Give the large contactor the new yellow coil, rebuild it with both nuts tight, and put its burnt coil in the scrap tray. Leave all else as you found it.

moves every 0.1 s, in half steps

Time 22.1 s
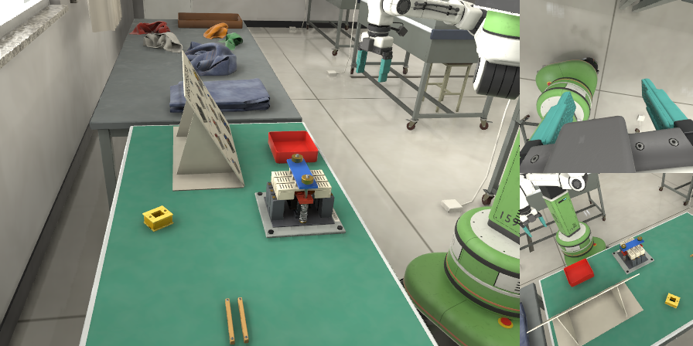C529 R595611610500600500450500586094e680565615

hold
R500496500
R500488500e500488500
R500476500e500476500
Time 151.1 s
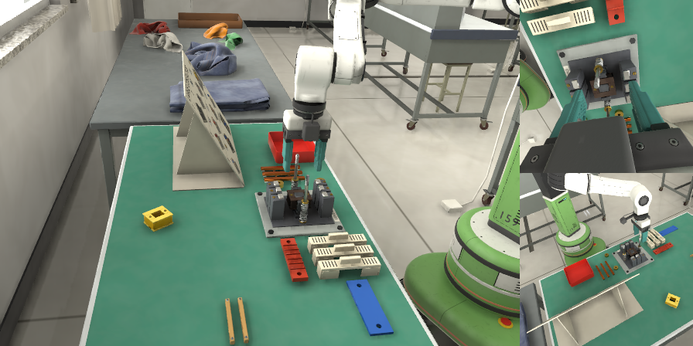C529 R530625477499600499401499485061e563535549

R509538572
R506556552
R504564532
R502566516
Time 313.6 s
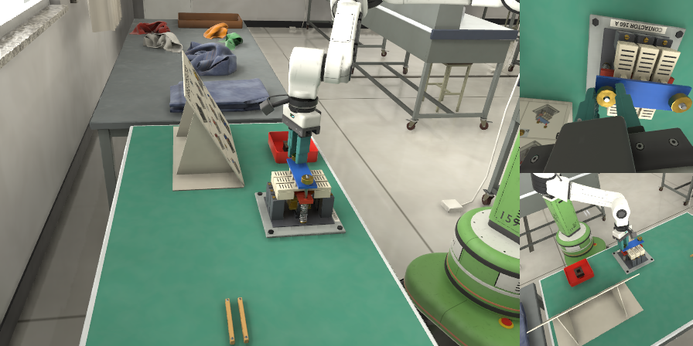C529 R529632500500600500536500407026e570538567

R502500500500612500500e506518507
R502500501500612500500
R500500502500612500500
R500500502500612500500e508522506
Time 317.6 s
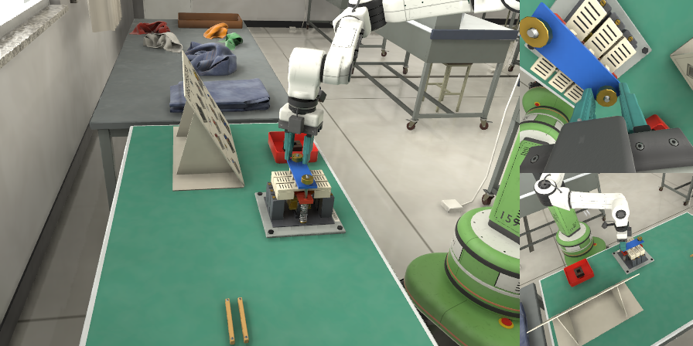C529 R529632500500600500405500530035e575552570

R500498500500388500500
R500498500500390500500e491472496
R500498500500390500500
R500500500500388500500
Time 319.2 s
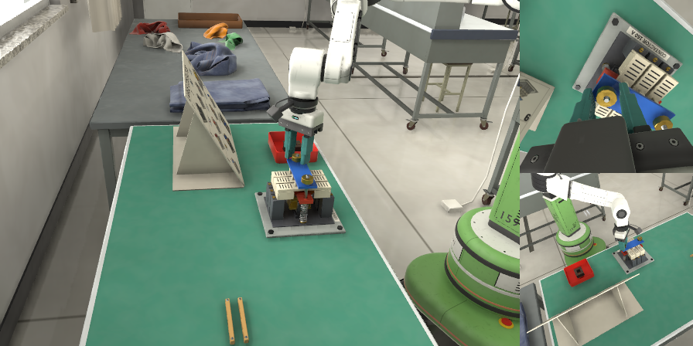C529 R529632500500600500578500437035e570536566

hold
hold
hold
hold
hold
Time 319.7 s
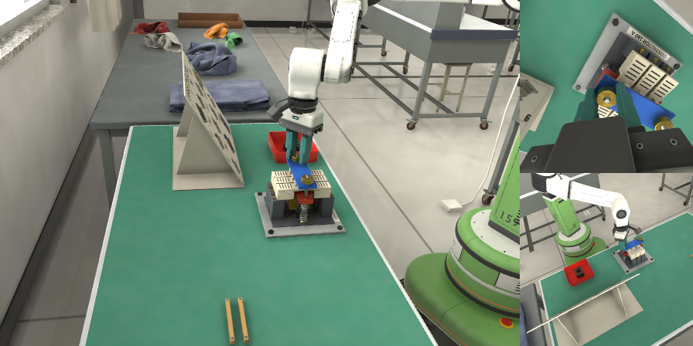C529 R529632500500600500578500437027e570536566

hold
hold
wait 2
R500498500500546500500
R500498500500592500500e503512505
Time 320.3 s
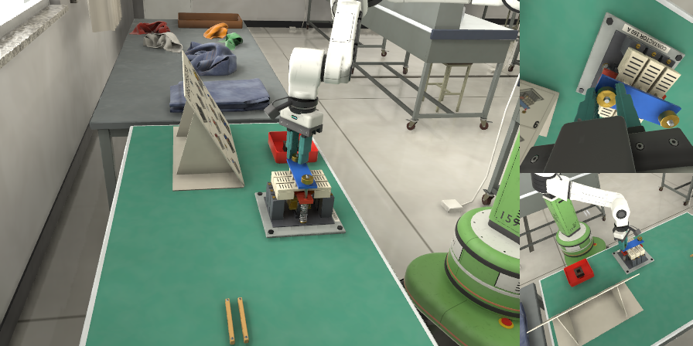C529 R529632500500600500562500421027e570537566

R500498500500610500500
R500498500500612500500
R500498500500612500500e505516505
R500498500500612500500
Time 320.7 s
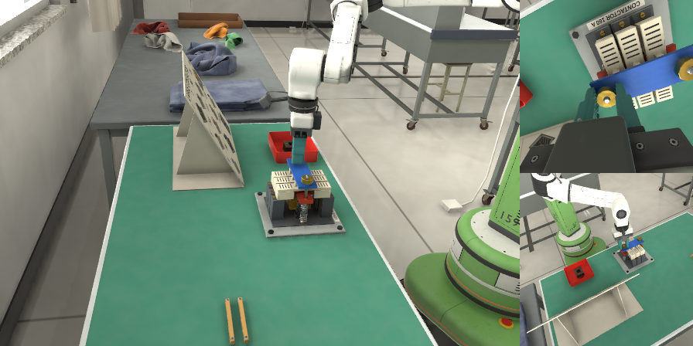C529 R530632499500600500485500401027e571540568

R500498500500612500500
R500498502500612500500e506522507
R500498502500612500500
R500498502500612500500
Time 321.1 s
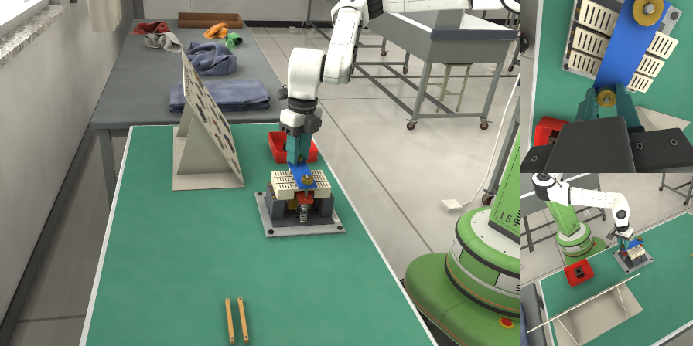C529 R529632499500600500417500444027e572545569

R500498502500612500500e507522504
R500498502500612500500
R500498502500612500500
R502498501500612500500e511528503
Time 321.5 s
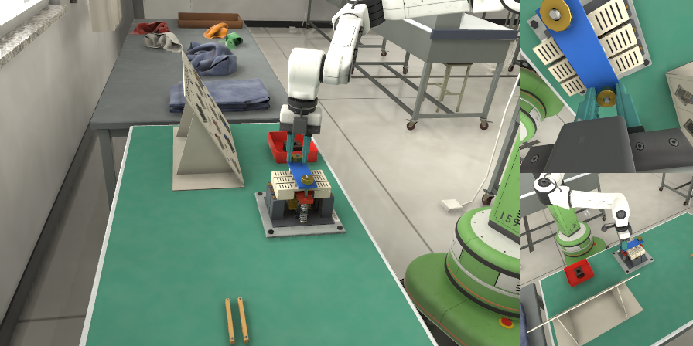C529 R529632499500600500403500523027e574551570

R502498501500612500500
R503498503500612500500e511528502
R503498503500612500500
R502498501500612500500e510530500
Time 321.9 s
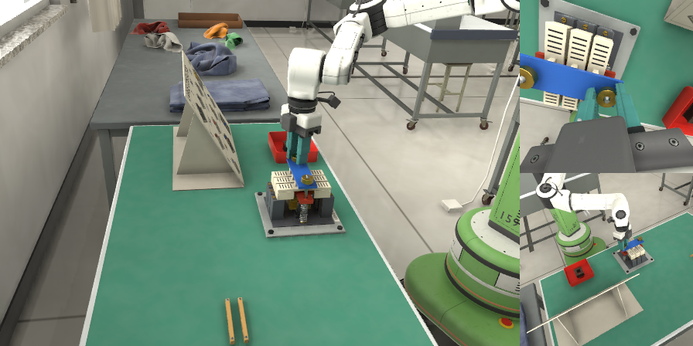C529 R529632499500600500451500587027e577558570

R502498501500612500500
R502498501500612500500
R504498501500612500500e513534495
R504498501500612500500
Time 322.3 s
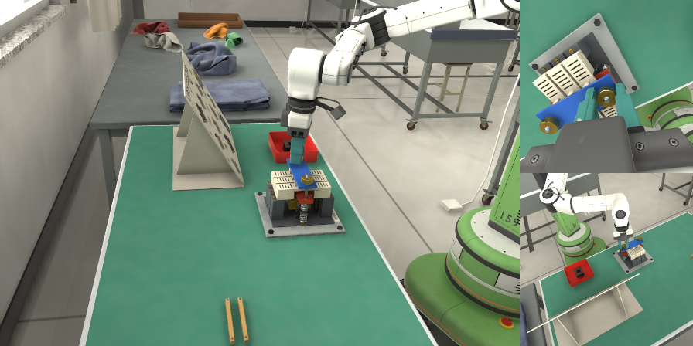C529 R529632500500600500530500595027e580565569

R504498501500612500500e515536492
R504498501500612500500
R502498500498612500500e516540490
R502498500498604500514
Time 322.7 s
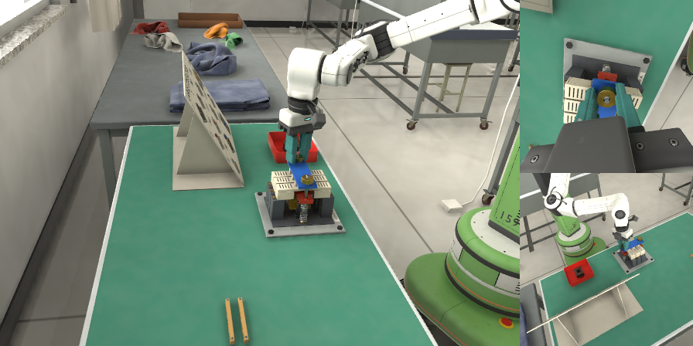C529 R529632500500600500590500543027e583573567

R502498500498566500508
hold
hold
hold
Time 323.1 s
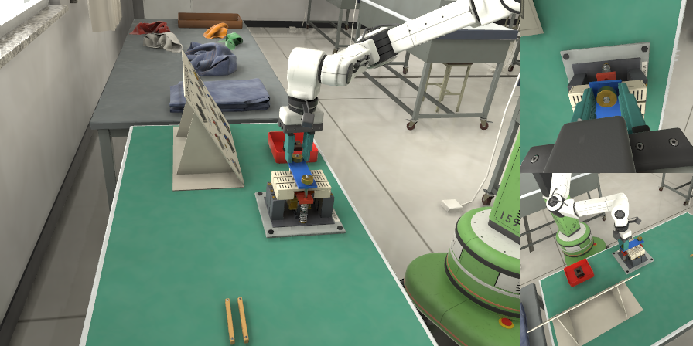C529 R529632500500600500597500524035e584577566

hold
R502500500500492500500
R502500500500456500500e491480506
R500500498500416500500
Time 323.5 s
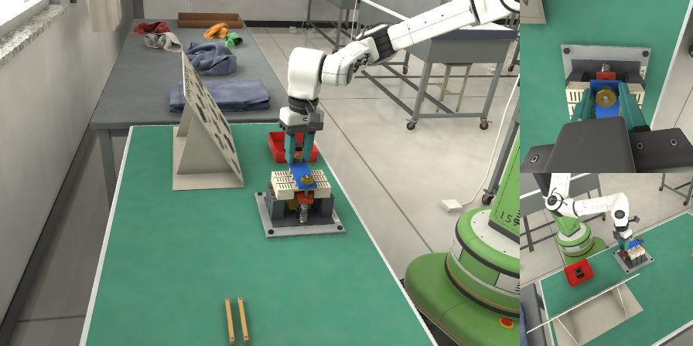C529 R530632500500600500590500545035e584575567

R500500500500396500500e482458512
R502500500500394500500
R500498500500394500500
R500498500500392500500e483460506
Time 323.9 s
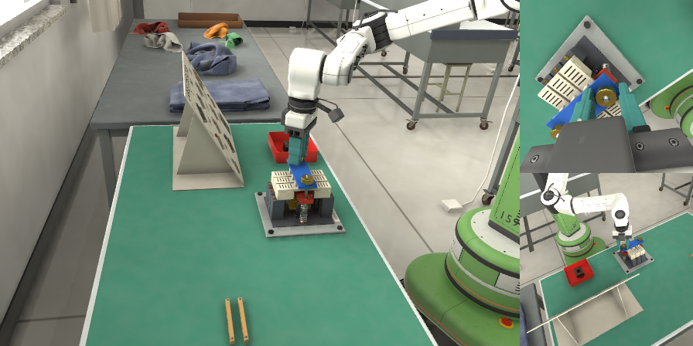C529 R530632500500600500532500595035e581568569

R500498500502392500500
R500498500502392500500
R502500500500392500500e486466503
R500500502500392500500
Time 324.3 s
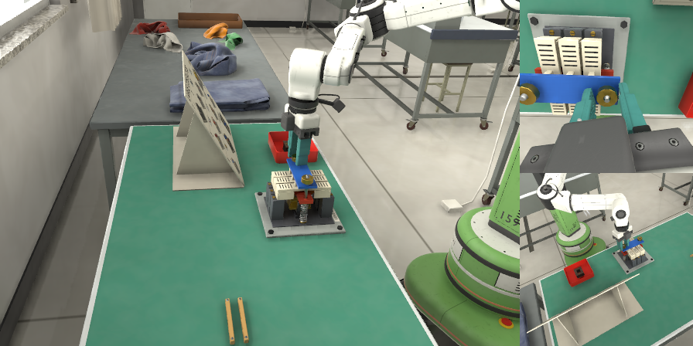C529 R529632500500600500454500589035e577559570

R500498500500394500500
R500498498500394500500e487466499
R502498500500392498500
R500498500500392500500
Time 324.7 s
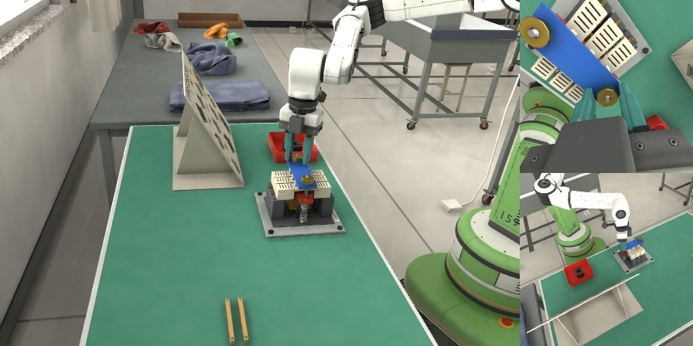C529 R530632499500600500405500530035e575553570

R500500500500392500500e491472496
R500500500500392500500
R500498502500394500500
R500500502500394500500e491474496
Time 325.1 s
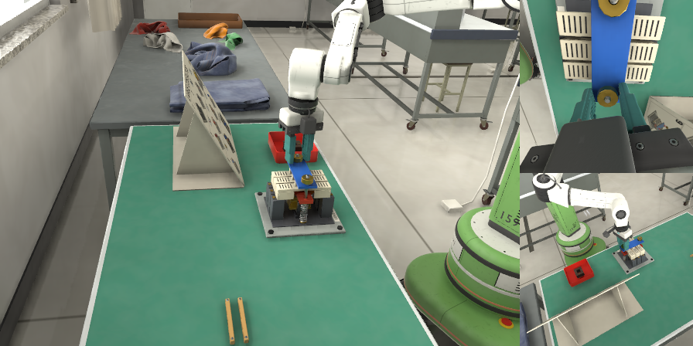C529 R530632500500600500411500454035e573547569

R500498500500392500500
R500498498500392500500
R500498500500392502500e492476494
R500500500500392500500
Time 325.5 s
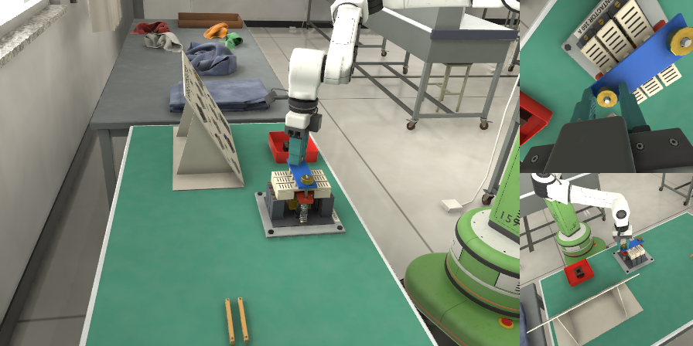C529 R529632500500600500471500404035e572542568

R500498502500392500500
R500500500500394500500e494478493
R500498500500394500500
R500498500500400500500
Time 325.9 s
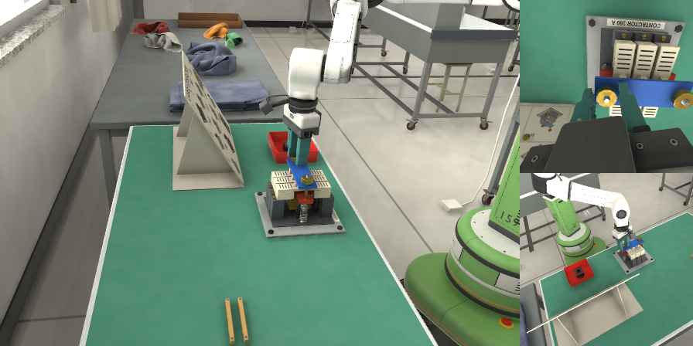C529 R529632500500600500547500412035e570537567

R502500501500436500500
R500498500500476500500
hold
R500500500500500500465
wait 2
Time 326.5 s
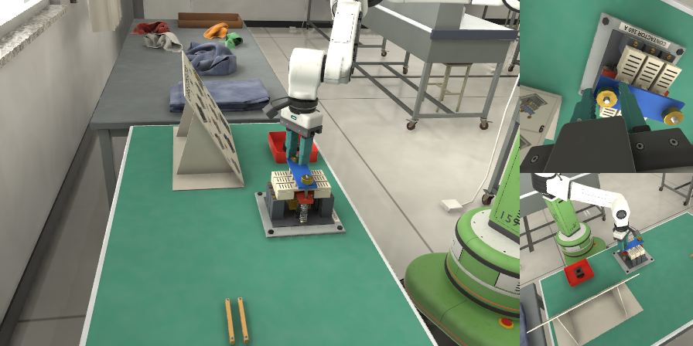C529 R530632500500600500563500423035e570537566

R500498500
hold
hold
hold
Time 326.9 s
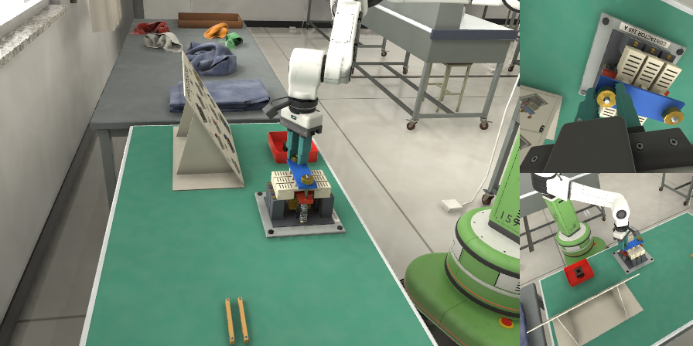C529 R530632500500600500563500423026e570537566

hold
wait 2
R500500500500544500500e500502502
R500500500500588500500
R500500500500606500500
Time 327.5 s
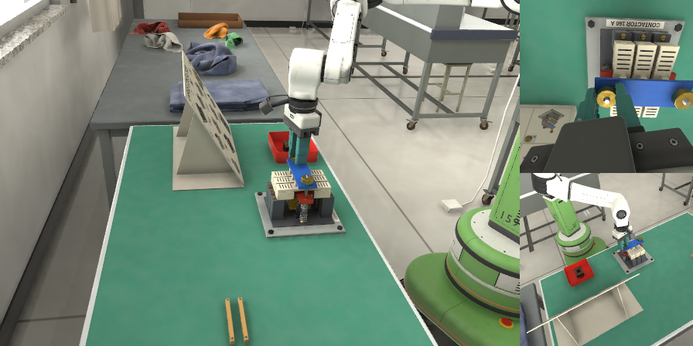C529 R530632500500600500527500404026e570538567

R500500500500606500500e505518505
R500500500500606500500
R500500500500608500500
R500500500500608500500e506520507
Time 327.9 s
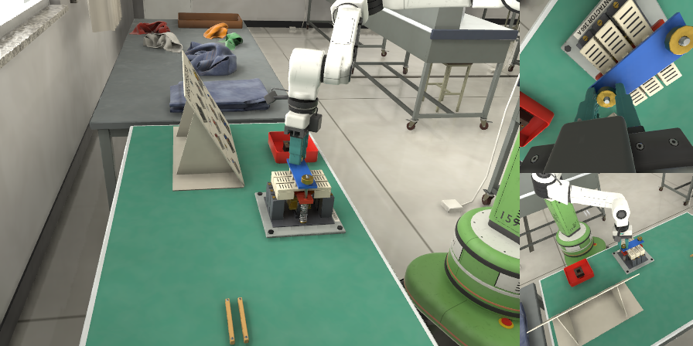C529 R530632499500600500451500413026e572542568

R500500502500606500500
R500500502500606500500
R500500502500606500500e507522502
R500500502500608500500
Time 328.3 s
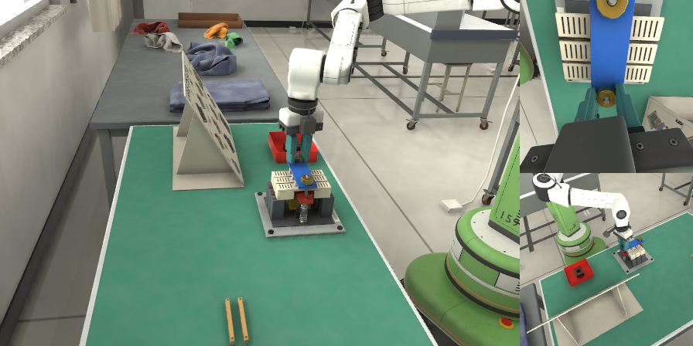C529 R529632499500600500404500472026e573547569

R500500502500608500500
R500500502500606500500e510526506
R503500503500600500500
R503498503500564500500
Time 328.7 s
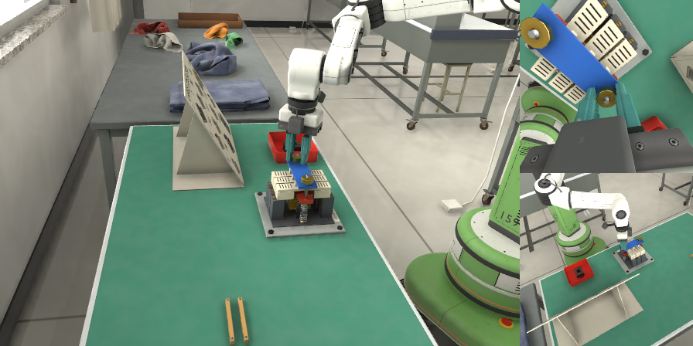C529 R529632499500600499410500544026e575552570

hold
hold
R503498503502500500500
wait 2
R503498503502520500500
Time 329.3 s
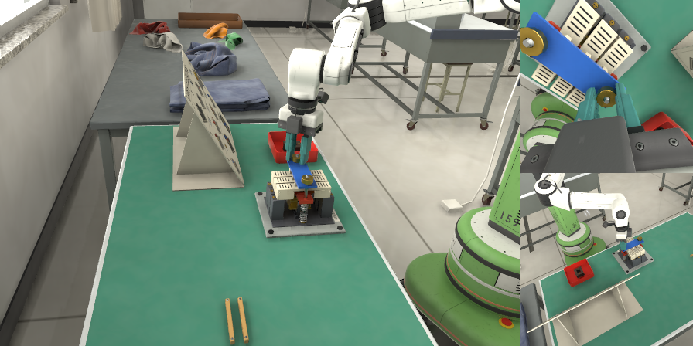C529 R529632499500600499412500548026e575554570

R503498503502540500500
R503498503502548500500
R503498503502548500500e504508499
R503498503502550500500
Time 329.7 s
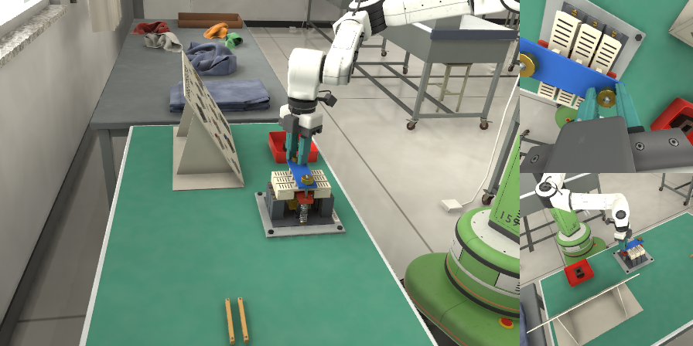C529 R529632499500600499432500573026e576556570

R503498503500550500500
R503498503500550500500
R504498501502548500500e502510500
R504498501501550498500
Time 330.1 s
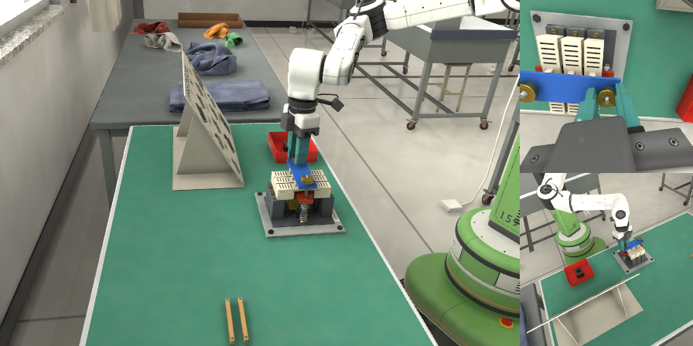C529 R529632499499600500463500593026e577559570

R504498501500550498500
R504498501500550500500
R504498501500550500500e504510499
R504498501500550498500
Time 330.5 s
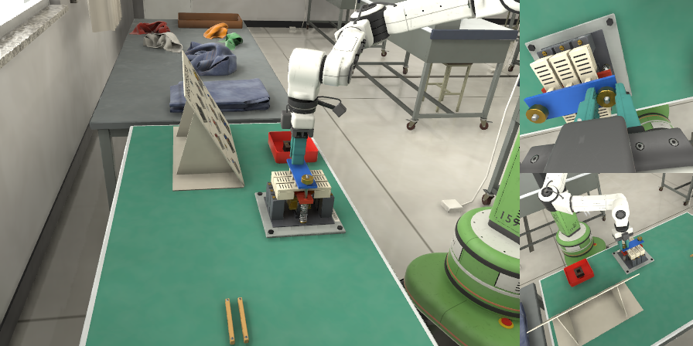C529 R529632499499600500499500600026e578563570

R504498501500550498500
R504498501500550498500
R504498501500550498500
R504498501500550500500e506514499
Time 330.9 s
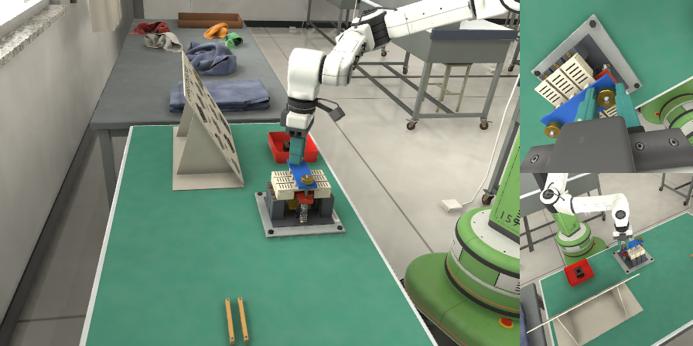C529 R529632500500600500534500594026e580566569

R504498501500548500500
R504498499500538498500
R502498500500526498500
R502498501500518500500
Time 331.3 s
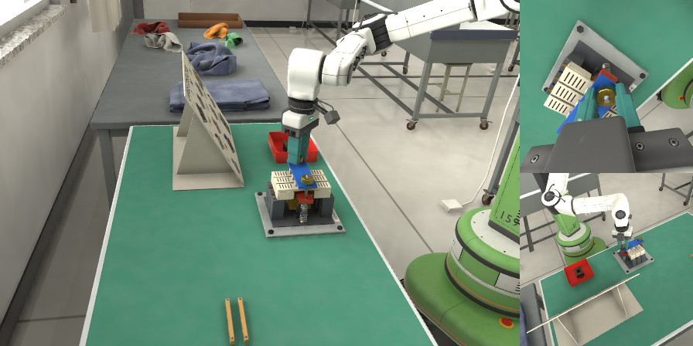C529 R529632499500600500558500581027e581569568

R500498502500518500500
R500498502500518500500
R500498502500520500500
R500498502500530500500e503506497
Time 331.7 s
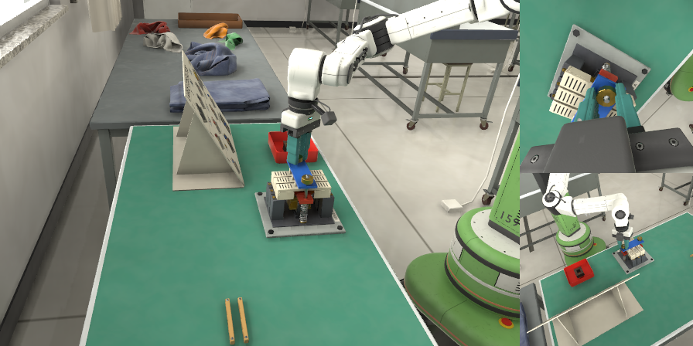C529 R529632499500600500568500573027e582571568

R500498502500540500500
R502500501500536500500
R502500501500526500500
R502500501502522500500
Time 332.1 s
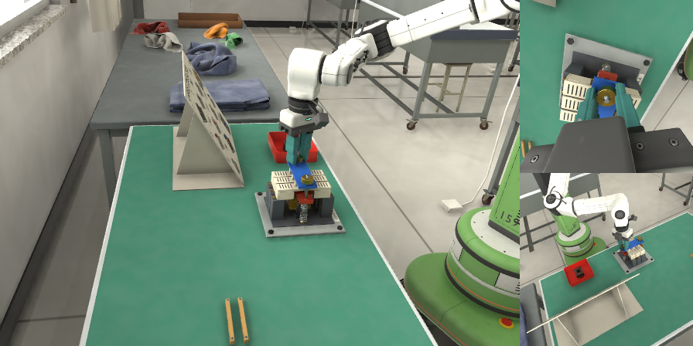C529 R529632499500600499583500556027e583573567

R500500502502520500500
R500500502500518500500e500502500
R502500501500518500500
hold
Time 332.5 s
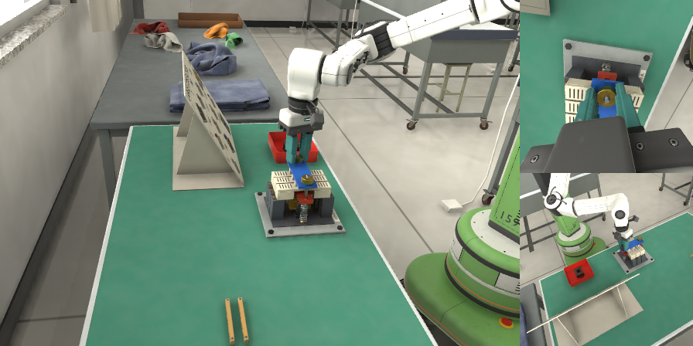C529 R529632499500600500589500545027e583574567

hold
hold
R500498500500500500500
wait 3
R500498500500500500515
R500498500500500500508
hold
hold
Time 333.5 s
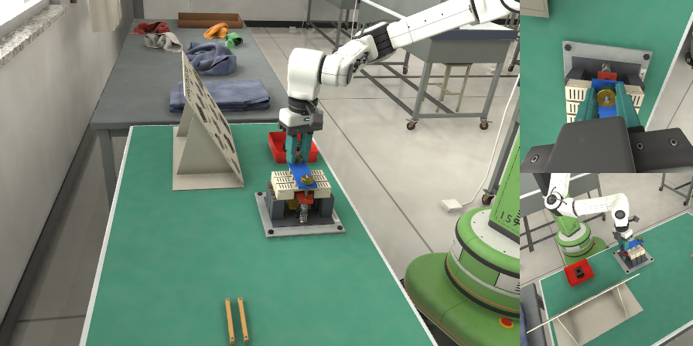C529 R529632499500600500590500544030e583574567

hold
R502500500
R502500500500486500500
R502500501500450500500
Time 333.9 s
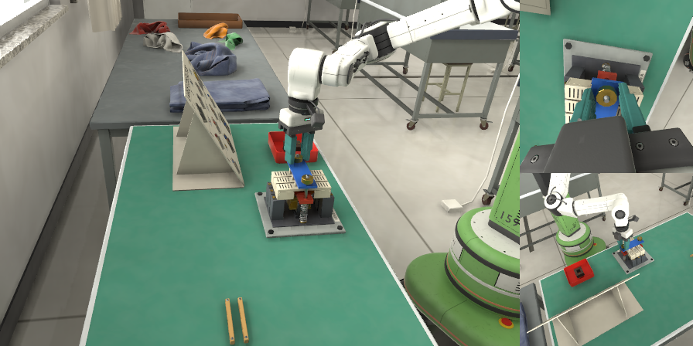C529 R529632499500600500586500552035e583573567

R500500502500416500500e486468510
R500500500500402500500
R500498500502400500500
R502498500502398500500e485462506
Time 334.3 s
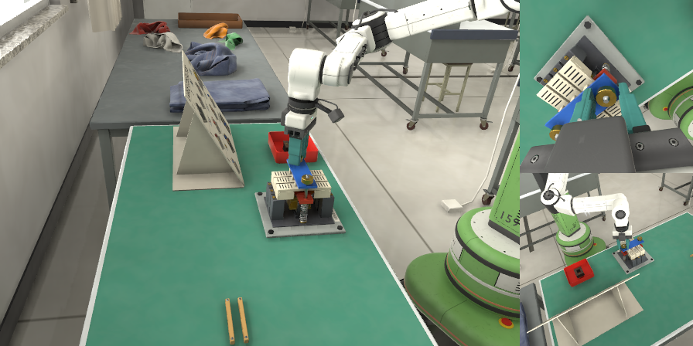C529 R529632500500600500531500595035e580567569

R500498500500398500500
R500500500500400500500
R500500500500400498500e486466503
R500498500500400498500
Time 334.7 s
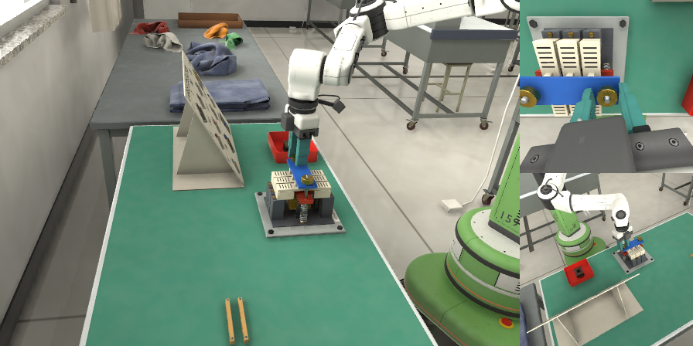C529 R529632500500600500458500591035e577560570

R500498502500400500500
R502498500500400500500e490468500
R502500500500398500500
R500498500500398500500
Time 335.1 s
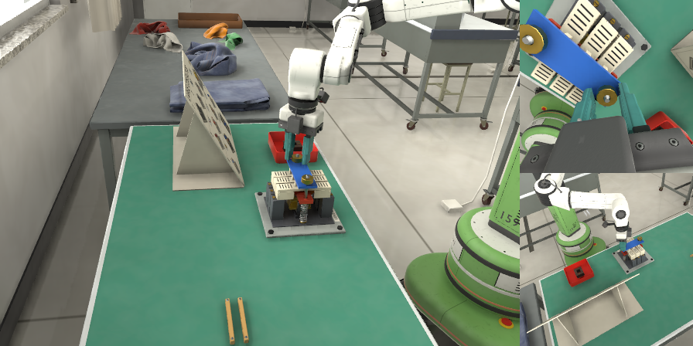C529 R530632500500600500408500538035e575553570

R500500500500416500500e491476498
R500498500500454500500
hold
R500500500500498500500
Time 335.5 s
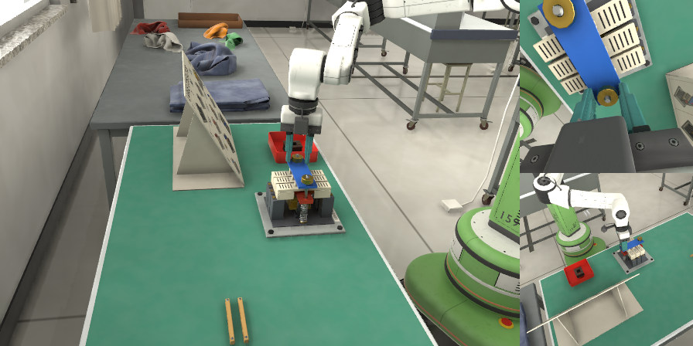C529 R530632500500600500400500509035e574550570

R500500500500500500465
hold
hold
hold
hold
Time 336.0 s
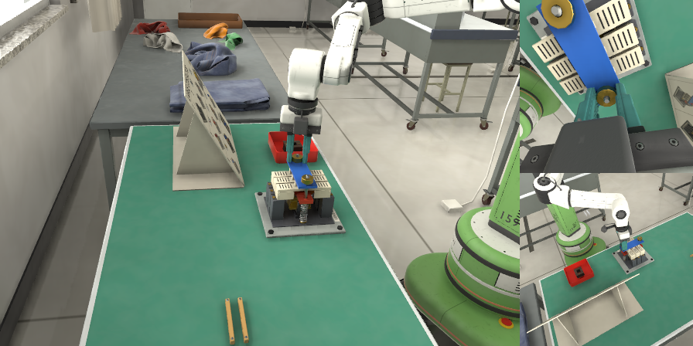C529 R529632500500600500400500509027e574550570

hold
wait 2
R502498500500520500500
R502498500500542500500
R502500501500552500500
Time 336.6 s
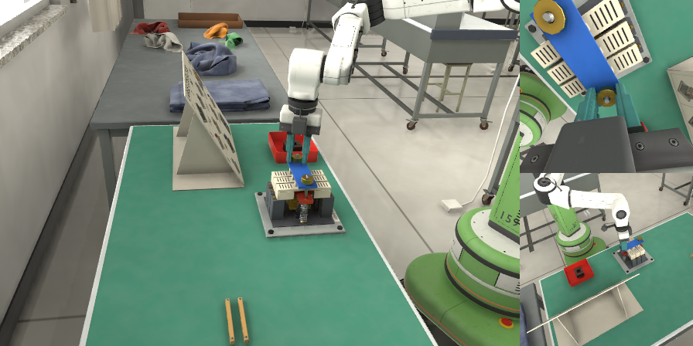C529 R529632499500600500403500523027e574551570

R500498500500496500500
hold
hold
hold
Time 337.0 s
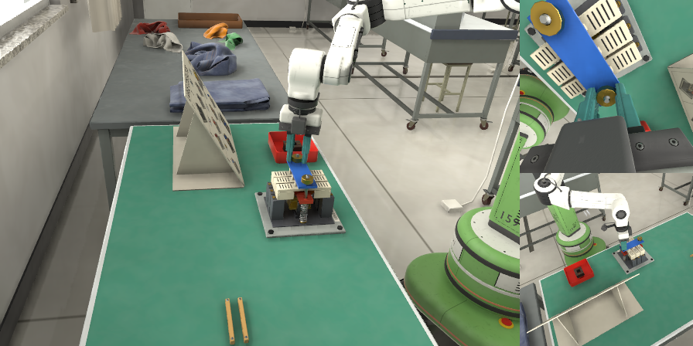C529 R529632500500600500402500522026e575552570

hold
R500500500500518500500
R500500500500536500500e502504501
R500500500500546500500
